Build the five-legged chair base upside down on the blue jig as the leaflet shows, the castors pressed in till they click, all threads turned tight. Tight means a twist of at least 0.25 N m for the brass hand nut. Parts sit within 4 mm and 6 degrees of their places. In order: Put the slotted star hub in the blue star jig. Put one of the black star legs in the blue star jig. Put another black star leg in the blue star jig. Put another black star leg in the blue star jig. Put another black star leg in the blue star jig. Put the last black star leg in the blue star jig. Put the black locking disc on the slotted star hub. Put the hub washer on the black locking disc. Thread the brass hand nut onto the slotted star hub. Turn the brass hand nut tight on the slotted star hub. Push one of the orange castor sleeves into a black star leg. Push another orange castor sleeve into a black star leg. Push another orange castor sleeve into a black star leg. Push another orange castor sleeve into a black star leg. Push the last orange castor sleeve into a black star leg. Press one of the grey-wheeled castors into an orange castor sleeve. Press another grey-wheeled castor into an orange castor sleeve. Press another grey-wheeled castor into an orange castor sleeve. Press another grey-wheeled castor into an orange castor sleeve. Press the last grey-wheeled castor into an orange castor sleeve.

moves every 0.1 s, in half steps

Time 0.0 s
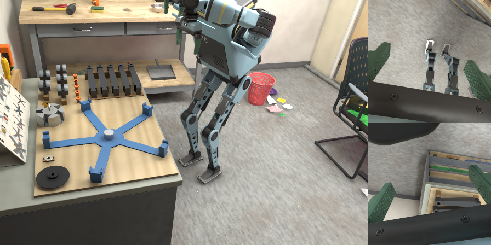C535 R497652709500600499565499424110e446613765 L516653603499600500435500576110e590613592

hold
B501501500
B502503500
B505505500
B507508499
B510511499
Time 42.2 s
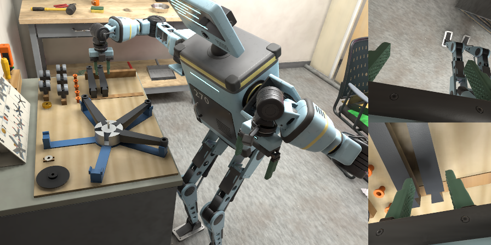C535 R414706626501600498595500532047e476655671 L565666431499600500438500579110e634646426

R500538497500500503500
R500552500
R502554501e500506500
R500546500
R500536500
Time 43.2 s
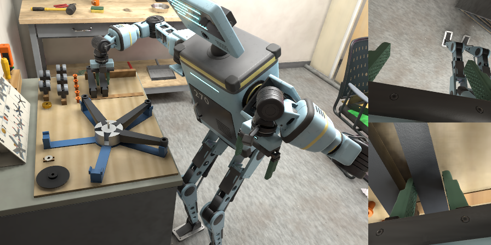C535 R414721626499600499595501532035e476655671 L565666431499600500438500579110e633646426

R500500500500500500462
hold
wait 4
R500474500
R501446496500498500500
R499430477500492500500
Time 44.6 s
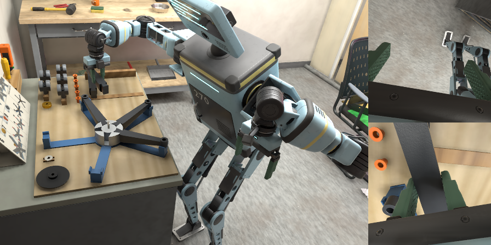C535 R413704600500600499577501564035e463654663 L565666431500600500438500579110e633646426

R498490377500448500500
R497492378500450500500e425488426
R498492377499450502500
R497490378499450502500
R498492377500450500500
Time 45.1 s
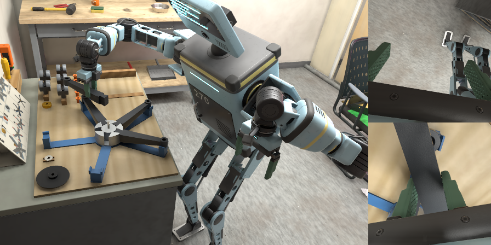C535 R413701566500600499537501593035e443651641 L565666431500600500438500579110e634646426

R497490378500450500500
R498490377499448502500
R500492378499450502500e465490390
R498492381499452502500e475484390
R498490384499452502500
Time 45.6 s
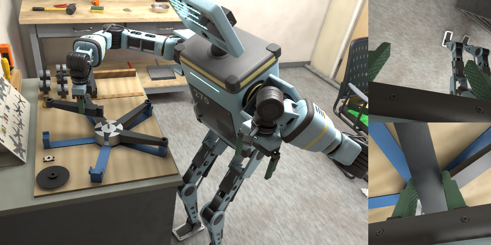C535 R412699532500600499490501599035e431649611 L565666431499600500438500579110e633646426

R498498401499458502500
R500512424499470502500
R499524456499482502500
R499532480500490500500
R498524496
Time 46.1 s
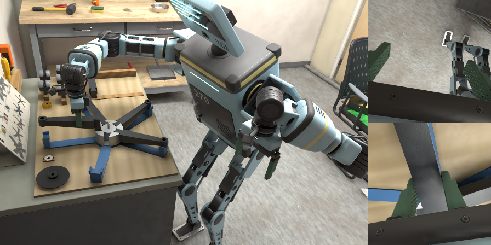C535 R412705518500600499468501595035e430650593 L565666431500600500438500579110e634646426

hold
hold
hold
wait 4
R500506500
R500514500
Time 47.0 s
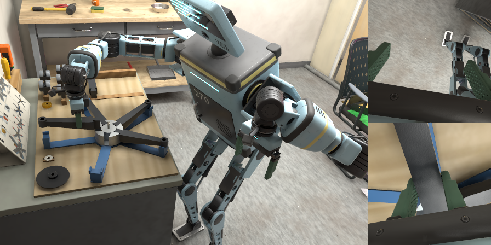C535 R412705518500600499469501595035e430651593 L565666431499600500438500579110e634646426

R499518502
R500516500
R500510500
hold
hold
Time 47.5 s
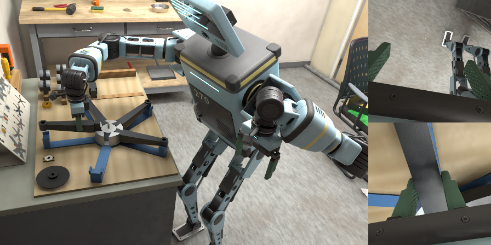C535 R412709518500600499469501595035e430653593 L565666431500600500438500579110e634646426

R502518501
R502540501500500500512
R502548501
R502540501
R502524501
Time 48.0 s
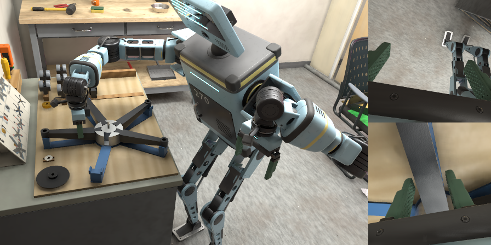C535 R412718518500600499469501595047e430657593 L565666431500600500438500579110e634646426

hold
hold
hold
hold
R500474500
R499444502
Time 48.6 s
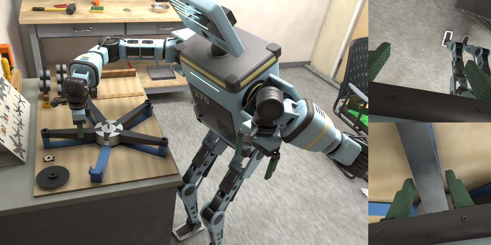C535 R412715518500600499469501595047e430656593 L565666431500600500438500579110e634646426

R499422509500504500500
R497418522500510500500
R493438551500522500500e502466550
R490466584500536500500
R489486607501546498500
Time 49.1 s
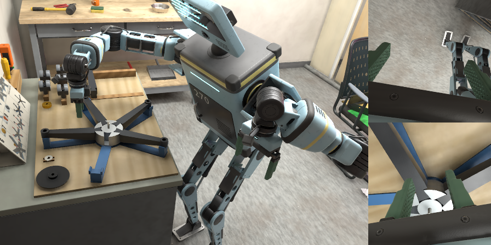C535 R411699532500600499489501599047e431648604 L565666431499600500438500579110e634646426

R488496618501552498500
R485500622500554500500
R485500622500552500500
R485500622501552498500
R487500623501552498500
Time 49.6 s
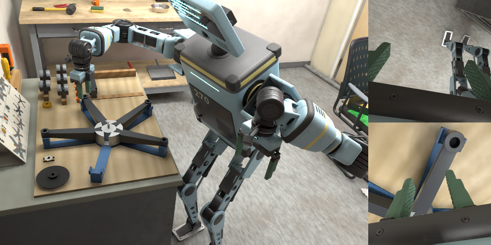C535 R407699566500600499539501592047e438650633 L565666431499600500438500579110e634646426

R488500621500552500500
R487500620500552500500
R485500622501554498500
R487500620501552498500
R487500620501552498500
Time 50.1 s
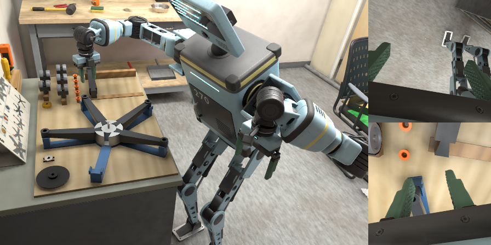C535 R403699599500600498579501561047e453652655 L565666431499600500438500579110e634646426

R486500617500552500500
R490506601502544501500
R491514579503534500500e530510526
R494526550501522498500e518510515
R497534525500510500500e510506510
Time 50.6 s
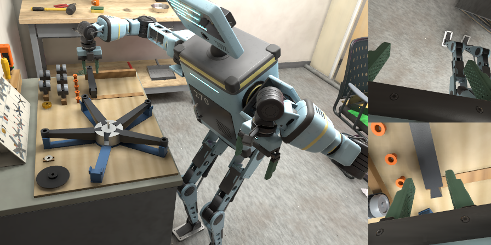C535 R401703621501600498595500533047e464654664 L565666431499600500438500579110e633647426

R499522509e504500505
Re499500502
hold
hold
hold
hold
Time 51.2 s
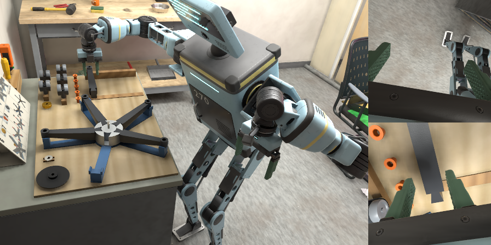C535 R401705621500600499595500532047e465654665 L565666431500600500438500579110e633647426

R500520500
R500540500
R500552500500502500500
R500554500
R500548500
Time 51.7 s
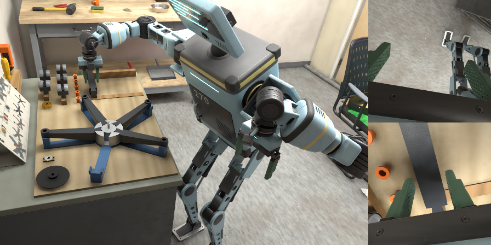C535 R401717621500600499595500531047e464654664 L565666431499600500438500579110e633647426

R500538500
R500520500500500503500
R500506500
hold
R500500500500500500460
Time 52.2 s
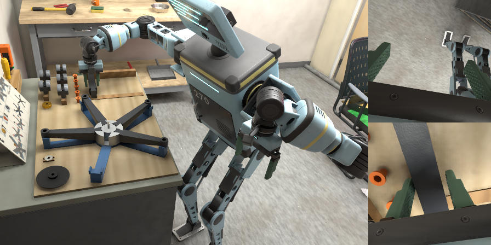C535 R401721621499600499595501531047e464654664 L565666431499600500438500579110e633647426

R500500500500500500460
R500500500500500500460
R500500500500500500490
R500500500500500500490
R500500500500500500490
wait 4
R501472498500498500500
R502444494500492500500
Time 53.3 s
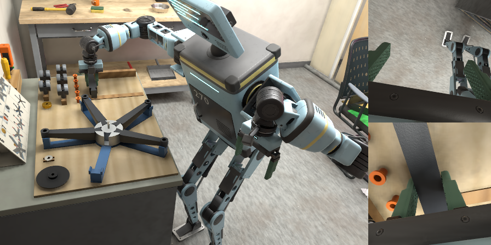C535 R401719621499600499595501532035e465654664 L565666431500600500438500579110e633647426

R508430474500472500500
R518430449500448500500
R524446431500428500500
R528466422500416500500
R530476416501412498500
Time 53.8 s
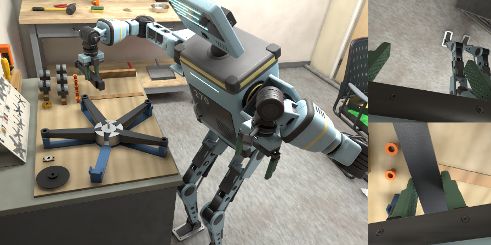C535 R406703607499600499565502576035e461653662 L565666431500600500438500579110e633647426

R530476416500412500500
R533474415500410500500
R531474417500410500500e462490464
R531474417500410500500e461484458 Le503496502
R530474416500412500500e459484454
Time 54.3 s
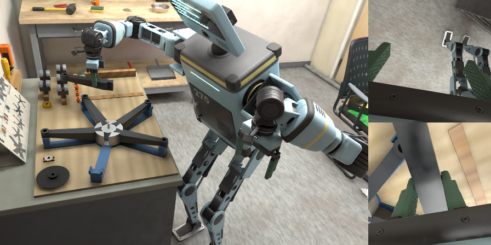C535 R415696584499600499485501599035e451651652 L565666431499600500438500579110e634646426

R531476417500412500500e460488450
R530476419500412500500e462486449
R527480426500420500500
R523490436500432500500
R515512457500454500500
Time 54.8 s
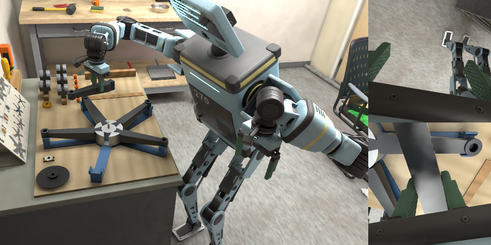C535 R423692563499600499420500560035e441648637 L565666431500600500438500579110e633646426

R508530479497476500500
R505524493
R501506498500498500500
hold
R500500500
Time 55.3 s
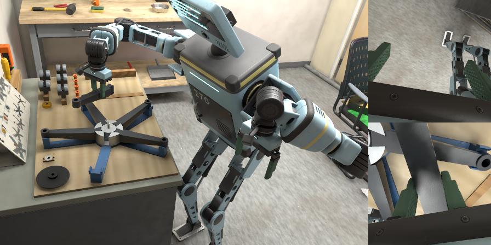C535 R424696560499600499413500550035e440649635 L565666431500600500438500579110e633646426

hold
hold
B500500503
B499499513
B498498528
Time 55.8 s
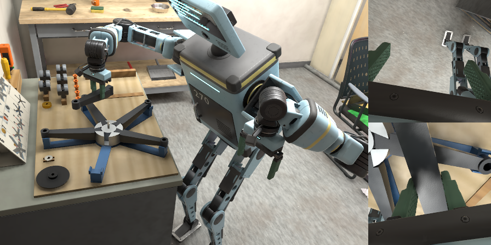C535 R424696557499600499412500548035e438649634 L569666431500600500436500577110e635646427

B496496542
B495495553
B495494561
B494493568
B494493572
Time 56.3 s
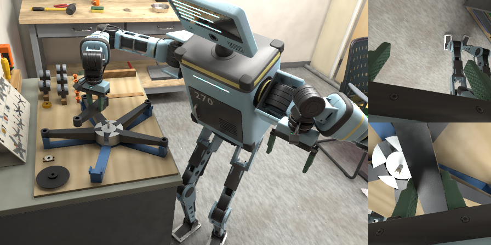C535 R427696529500600499404500527035e425649610 L596666440499600500421500561110e661647449

B494493572
R500498500 B495494568
B495494562
B495495555
B496496544
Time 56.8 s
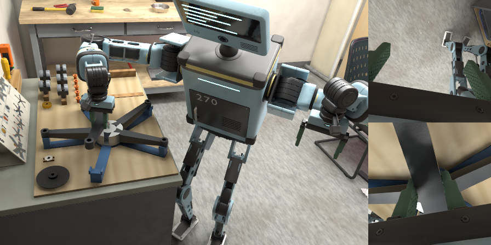C535 R437696502500600499400500503035e416649578 L623666456499600500408500540110e684647481

B498497530
B499498516
R498500499498500499500
hold
R502498501
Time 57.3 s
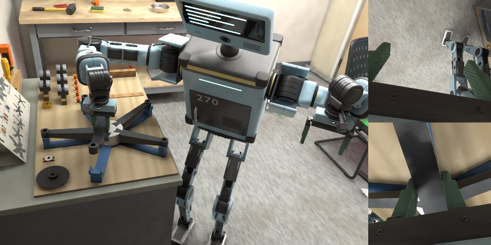C535 R439696498500600498400500499035e415649571 L627666459500600500407500536110e688647489

hold
hold
hold
R502518501
R503538502
R505542503502500501500
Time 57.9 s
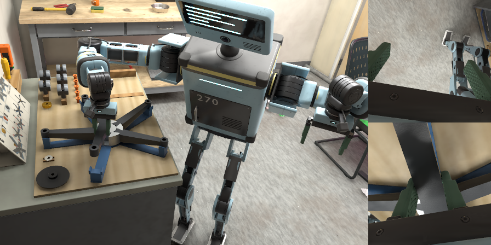C535 R440700498500600498400500499035e415651571 L627666459500600500407500536110e688646489

R503534502
R502518501
R502504501
hold
hold
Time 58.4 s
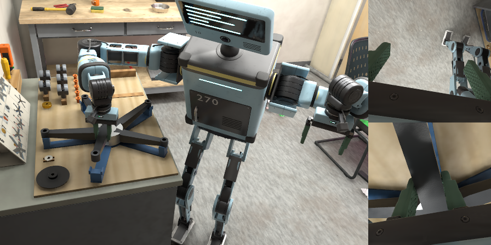C535 R440705498500600499400500499035e415652571 L627666459500600500407500536110e688646489

R500506497
R498514496500502497500
R498518499
R500516500500500500500
R500510500
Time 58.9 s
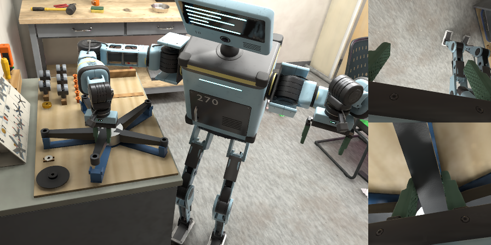C535 R440709498501600499400501500035e415653571 L627666459500600500407500536110e688646489

hold
hold
hold
R502520501
R500540503500500500512
R500546503
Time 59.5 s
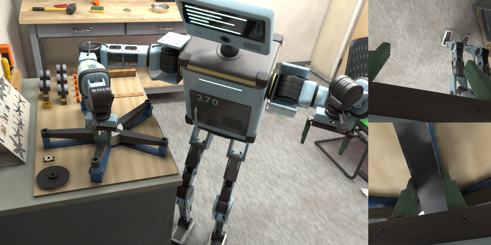C535 R440714498501600500400501500037e415655571 L627666459500600500407500536110e688646489

R499540502
R499524502
R500508500
hold
hold
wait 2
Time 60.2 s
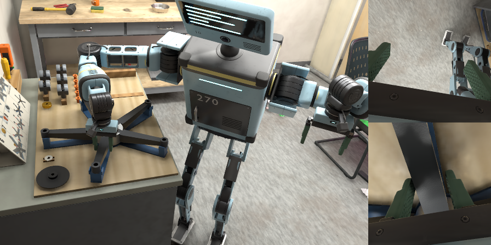C535 R440719498501600499400501500047e415656571 L627666459500600500407500536110e688646489

R500472500
R498442499
R493422493e501472496
R483420483
R459448461500498500500
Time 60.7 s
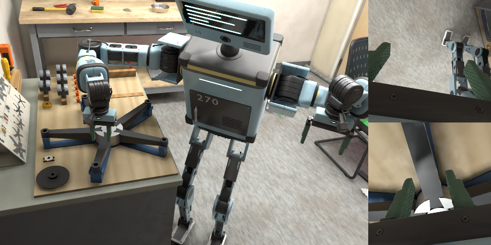C535 R438704496501600499400501500047e415652570 L627666459500600500407500536110e688646489

R435484442500496500500
R417506427
R410516420502496501500
R411522418e517500424
R414522420499496502500
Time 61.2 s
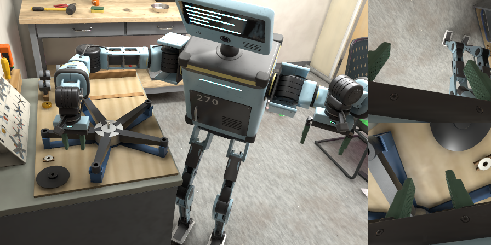C535 R417704477501600500400501497047e417652554 L627666459500600500407500536110e688646489

R420522429
R434528441499496502500
R456536462
R478540482
R492528494
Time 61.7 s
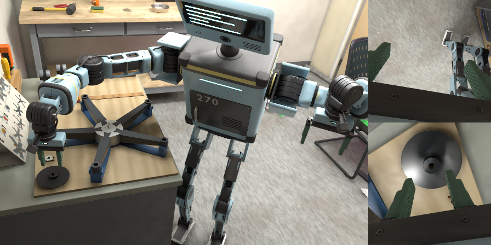C535 R402713464501600500400501494047e423655538 L627666459500600500407500536110e688646489

R497512498
hold
hold
R500522500499500502500
R498546499
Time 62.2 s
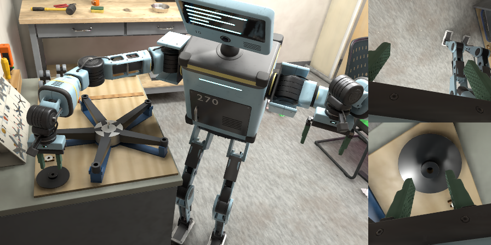C535 R401716464500600499400500494047e423656538 L627666459500600500407500536110e688646489

R498552499
R501542498
R500526500
hold
hold
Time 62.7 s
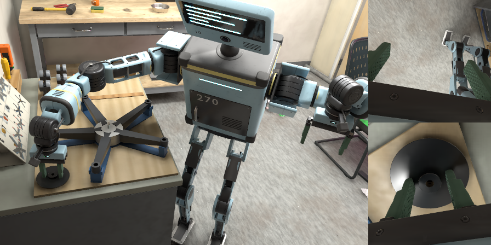C535 R401725463500600499400500494047e424661537 L627666459500600500407500536110e688646489

R500500500500500500460
R500500500500500500460
R500500500500500500462
hold
hold
hold
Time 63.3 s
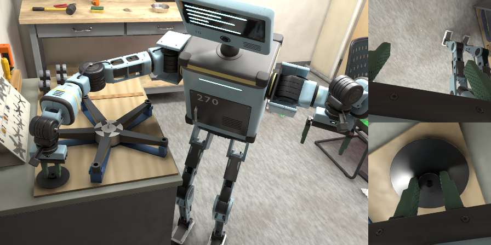C535 R401725463500600499400500494031e424661537 L627666459500600500407500536110e688646489

R502472501
R504444508
R517426529
R534428553
R545444575
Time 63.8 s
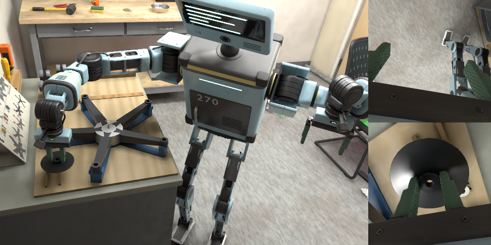C535 R406710472499600499400499494031e420655546 L627666459500600500407500536110e688646489

R554462590e472480600
R560470599
R566470605
R566470608
R566468608
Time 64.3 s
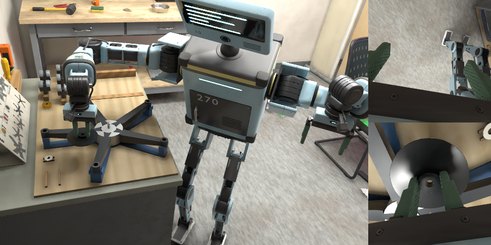C535 R423702499499600499400499494031e414652574 L627666459500600500407500536110e688646489

R566468608
R566468605
R558476592
R546486577
R532506552
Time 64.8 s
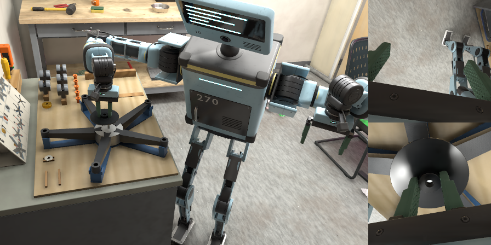C535 R438697524499600499400499494031e417652597 L627666459500600500407500536110e688646489

R518526530
R509526511
R503510502
hold
hold
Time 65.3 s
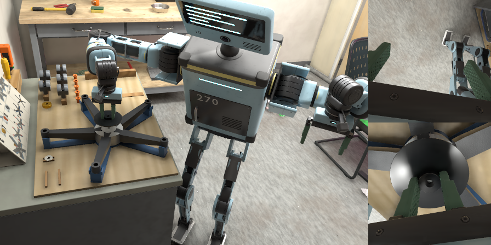C535 R440701526500600499400500494031e418653600 L627666459500600500407500536110e688646489

R499508502497500500500
R500520503
R502522501
R503516500
R500508500
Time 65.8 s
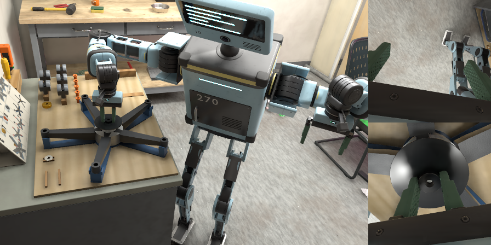C535 R440706527500600498400499494031e419653602 L627666459500600500407500536110e688646489

hold
R500498500
hold
R500500500
R500514500
R502530501499500502516
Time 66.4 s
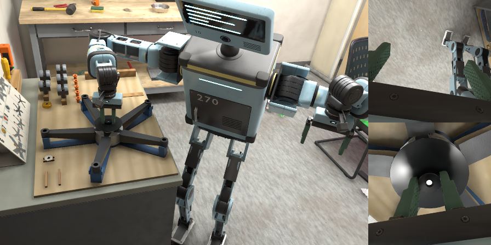C535 R440708527499600498400499494032e419653602 L627666459500600500407500536110e688646489

R502534501
R502530501
R500518500
hold
hold
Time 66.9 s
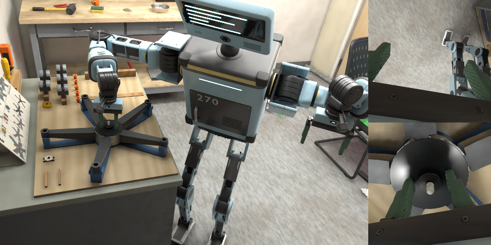C535 R440713527499600498400499494047e419654602 L627666459500600500407500536110e688646489

R498472499
R497444498
R493426493500494500500
R482426485501482498496
R457454467503462500500
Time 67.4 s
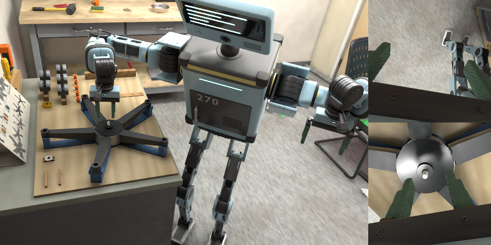C535 R437698524499600498401499484043e418652600 L627666459500600500407500536110e688646489

R434490448502442501500
R420516437502428501500
R412528431502420501500e486498444
R408532428500418500500e489494439
R406532429499418502500
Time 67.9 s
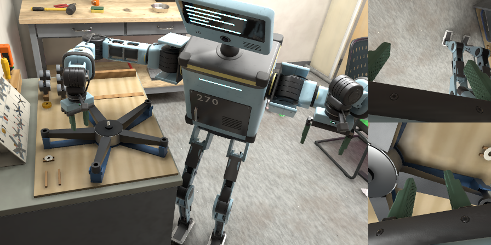C535 R414702506500600498436499423043e415652586 L627666459500600500407500536110e688646489

R409532431500418503500
R411530432500420503500
R417532437500428500500
R429536445500436500500
R448540459499452502500
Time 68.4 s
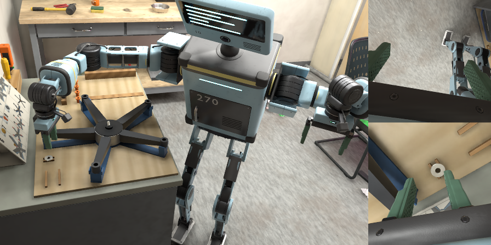C535 R392711489501600499498499400043e415654565 L627666459500600500407500536110e688646489

R470544477499474502500
R486534492499490502500
R496518499
hold
hold
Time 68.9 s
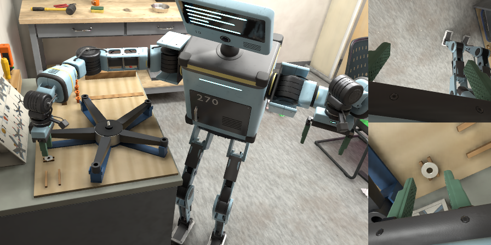C535 R389717488501600498505498400043e416656561 L627666459500600500407500536110e688646489

R500502500
R500520500
R500540500499498502500
R498544499
R498536499
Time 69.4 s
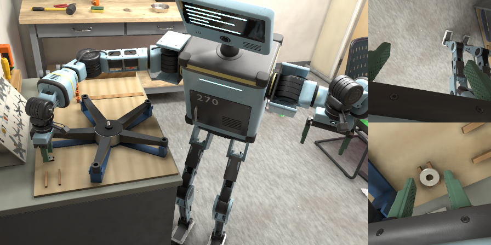C535 R389725487500600498506498400043e416659560 L627666459500600500407500536110e688646489

R500522500e501500496
hold
hold
R500500500500500500460
R500500500500500500460
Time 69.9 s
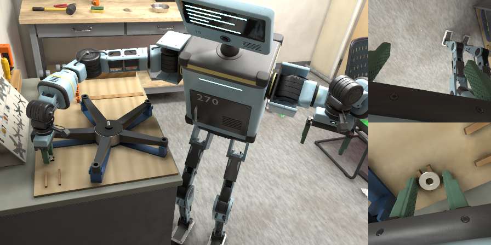C535 R389727487500600497506497400031e416659560 L627666459500600500407500536110e688646489

R500500500500500500462
hold
hold
hold
R500474500
